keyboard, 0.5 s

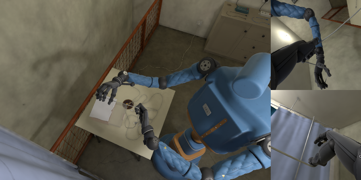R -139 845 448, -31 31 -90, -39 -90 -18, 57, tips 18 10 123, 27 84 125, 6 85 124, -16 83 121. L 3 897 413, -86 0 51, -51 0 -86, 0, tips 65 -96 79, 25 -54 81, 6 -55 85, -14 -52 82. Camera 2377, 2 85 52, 100 -3 0

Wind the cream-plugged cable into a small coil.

R> a1 f3 z2 thumb -1 -1 0 ring 0 1 0
